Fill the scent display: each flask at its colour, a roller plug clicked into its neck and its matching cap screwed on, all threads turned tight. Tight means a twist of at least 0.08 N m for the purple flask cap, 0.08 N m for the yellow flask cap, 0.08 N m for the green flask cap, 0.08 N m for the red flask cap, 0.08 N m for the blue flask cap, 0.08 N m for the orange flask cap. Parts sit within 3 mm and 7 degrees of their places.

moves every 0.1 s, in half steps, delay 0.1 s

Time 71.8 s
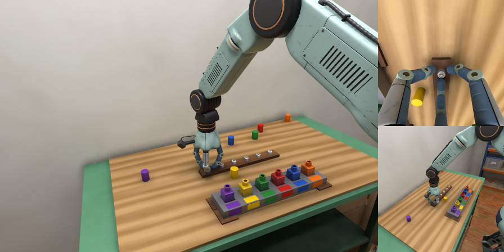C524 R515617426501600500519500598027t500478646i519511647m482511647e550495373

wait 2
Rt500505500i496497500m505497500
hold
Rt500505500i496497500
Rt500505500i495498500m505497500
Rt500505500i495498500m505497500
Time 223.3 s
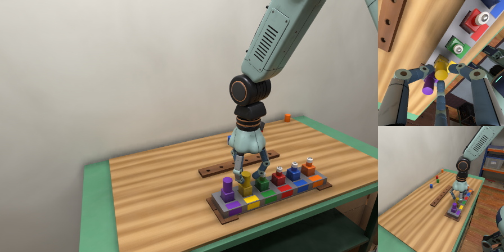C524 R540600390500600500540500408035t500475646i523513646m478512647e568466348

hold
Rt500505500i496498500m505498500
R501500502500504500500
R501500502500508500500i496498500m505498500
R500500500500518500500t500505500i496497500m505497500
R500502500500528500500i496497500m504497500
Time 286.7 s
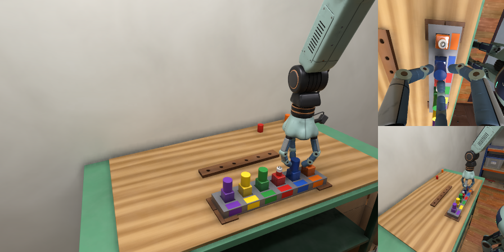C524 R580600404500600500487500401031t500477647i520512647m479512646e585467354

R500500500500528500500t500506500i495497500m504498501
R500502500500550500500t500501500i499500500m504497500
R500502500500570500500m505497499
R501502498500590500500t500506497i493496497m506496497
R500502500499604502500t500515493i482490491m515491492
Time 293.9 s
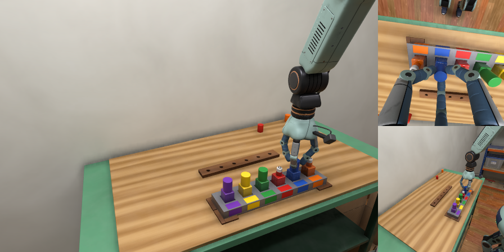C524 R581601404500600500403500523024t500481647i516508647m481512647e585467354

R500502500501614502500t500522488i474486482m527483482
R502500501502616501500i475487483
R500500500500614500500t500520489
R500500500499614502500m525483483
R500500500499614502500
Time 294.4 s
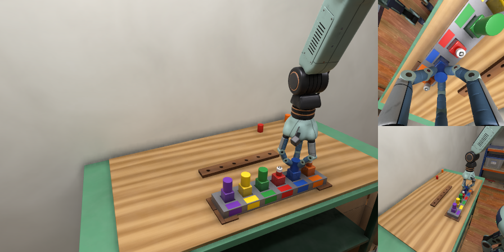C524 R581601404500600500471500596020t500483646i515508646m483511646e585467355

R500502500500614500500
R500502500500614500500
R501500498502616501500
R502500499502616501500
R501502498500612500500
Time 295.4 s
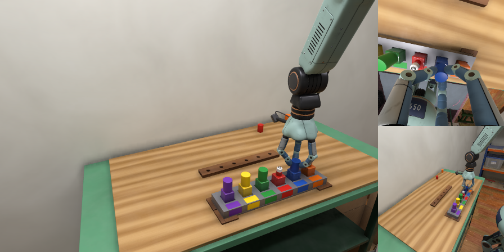C524 R581601404500600500599500486020t500483646i517506646m486513646e585467355

R500500500500588500500i471494484m519477484
R501500498500566500500i472498485m518474483
R501500498500544500500i472502486m516471483
R501500498500532500500i476506489m516469482
R499500498500530500500i477508490m515468482
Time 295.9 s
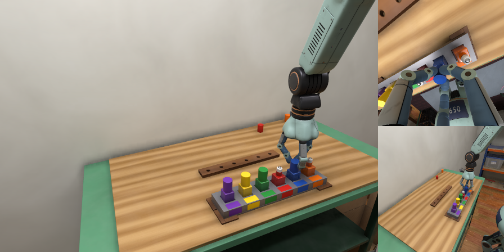C524 R581601404500600500572500431017t500484645i512497643m489518645e585467355

R499500498500530500500i477510491m514466482
R500500500500488500500t500520489i477512491m513464482
Ri478514492
hold
hold
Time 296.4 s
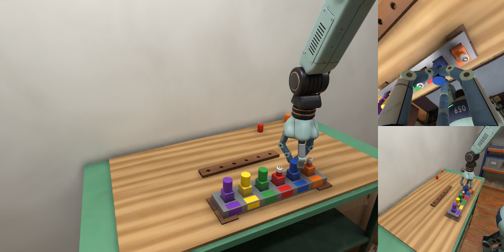C524 R581601405500600500570500429015t500485645i509498642m486518646e585467355

hold
Rt500509496i491503497m512482492
R497498497t500499500i501500500m501500500
Rt500498500i502501500m498501500
R499496498t500496500i503502500m496501500
R499492498t500490500i512511502m489502500
R498484499500498500500t500484500i519516503m484501500
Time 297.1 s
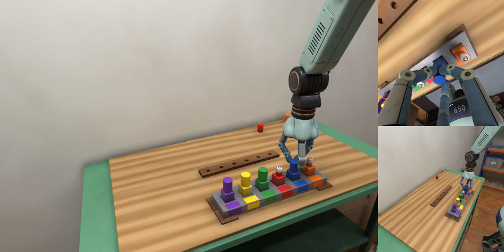C524 R581600404500600500570500429023t500481646i513498643m484520646e585467354

R495466509502484501500t500488501i521517503m488499501
R491454524504466501500t500494501i509511502m495496501
R474460559506442500500i501505501
R459472594509420499500
R450486610509410497500
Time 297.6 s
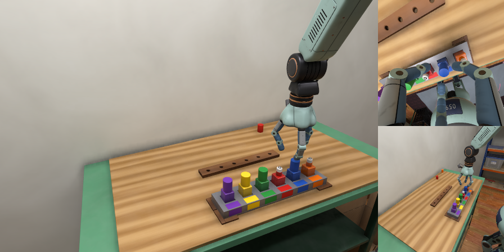C524 R577591413499600504590502456050t500468647i529516646m471517647e584466353

R449496612509406497500
R452500611512408495500
R451500613514408494500
R449502614513408491500
R449502614514408490500
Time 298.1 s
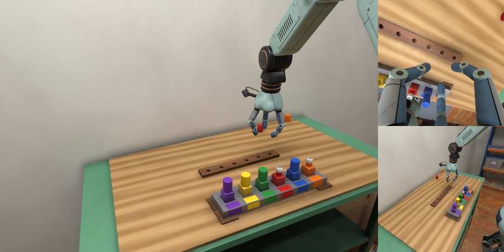C524 R563590444497599512592498540049t500468647i528516646m472517647e578479369

R449502614514408490500
R451502613516410488500
R451502613517410486500
R451502613515410484500
R451512613516410482500
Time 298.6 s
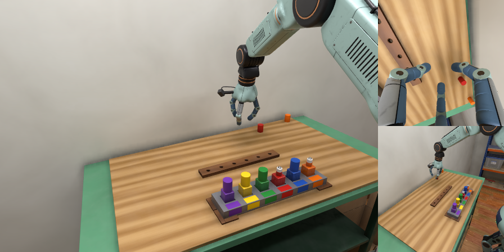C524 R550590475495598520529482594049t500468647i528516646m472517647e571500386

R454526603518414482500
R467540574515430484500
R481546542512448487500
R492532519508472494500
R498512508502490499500
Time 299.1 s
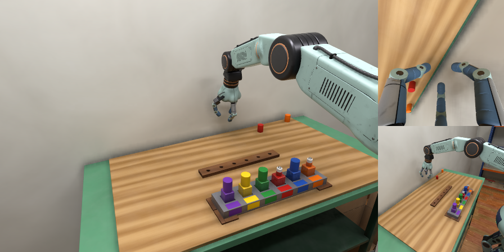C524 R541599495493596527464472589049t500468647i528516646m472517647e567523395

hold
hold
hold
B500498500
B500495500
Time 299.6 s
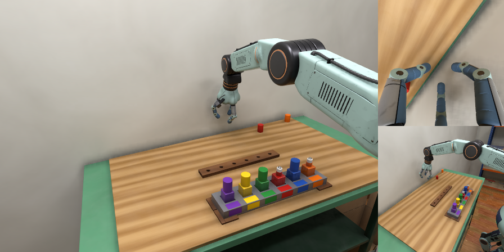C524 R541599496493596528462472588049t500468647i528516646m472517647e568524396

B500491500
B500487500
B500484500
B500481500
B500478500
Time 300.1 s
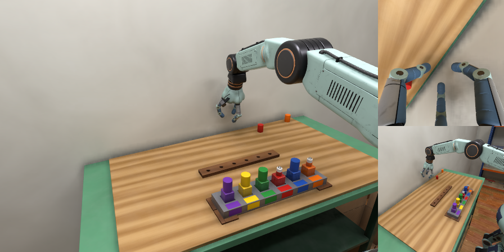C524 R548599498493596528462472588049t500468647i528516646m472517647e575524398

B500475500
B500472500
B500470500
B500468500
B500466499
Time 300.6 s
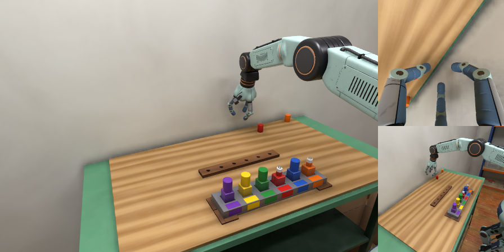C524 R562599503493596528462472588049t500468647i528516646m472517647e589524403

B500464499
B500463500
B500462500
B500461500
B500461500
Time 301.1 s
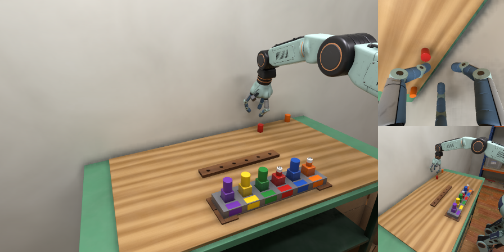C524 R582599510493596528462472588049t500468647i528516646m472517647e609524410

B500462500
B500462500
B500463500
B500464500
B500465500
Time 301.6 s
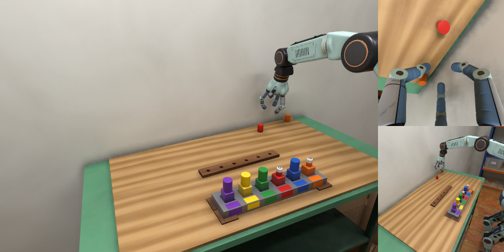C524 R601599516492596528462472588049t500468647i528516646m472517647e628524416

B500467500
B500469500
B500472500
B500475500
B500477499
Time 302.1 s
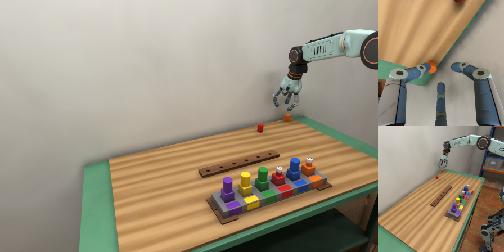C524 R617599522492596528462472588049t500468647i528516646m472517647e644524421

B500480499
B500484500
B500487500
B500491500
B500494500
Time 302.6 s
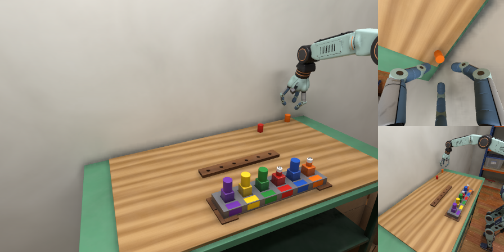C524 R625599524492596528463472588049t500468647i528516646m472517647e652524424

hold
hold
hold
R488530505502498501500
R478560510504496501500
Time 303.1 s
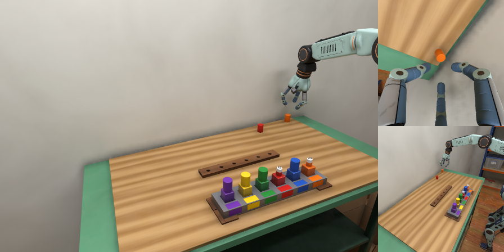C524 R625601525492596528462471588049t500468647i528516646m472517647e652526425

R483570509504498501500
R493556504
R500544500
R500532500
R500518500
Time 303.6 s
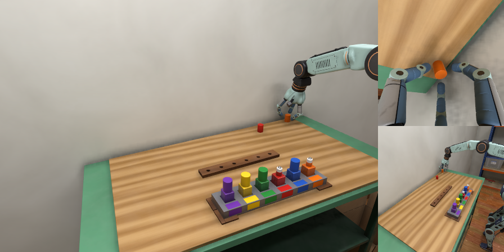C524 R622616526492595530462469587049t500468647i528516646m472517647e650535426

hold
hold
R502498501t500505500i496498500m505497500
R504498501
Rt500505500i496498500m505497500
Rt500505500i496498500m505497500
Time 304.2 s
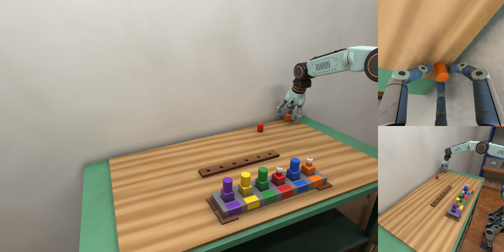C524 R623616526491595530462469587040t500473647i525514646m476514647e651535426

Rt500505500i496498500m505497500
R499500502t500505500i496498500m505497500
Rt500505500i496498500m505497499
Rt500505500i496498500m505497499
Rt500505500i496498500m505497500
